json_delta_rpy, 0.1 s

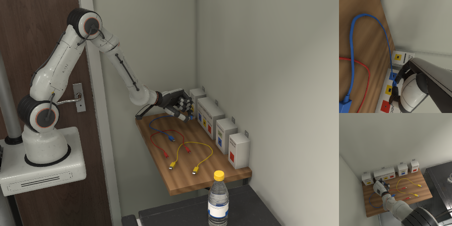R 707 181 68, 69 -45 -57, 55 84 -1, 1, tips 24 51 154, 26 82 156, 9 64 89, -14 61 80, -31 60 72. Base. Camera 176 -1283 936, 24 85 -47, 95 -30 -4

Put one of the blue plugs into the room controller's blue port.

{"arm": {"position": {"x": 0.6, "y": 3.7, "z": 1.4}, "rotation": {"roll": -0.1, "pitch": -0.2, "yaw": 3.8}, "grip": 0.00}}
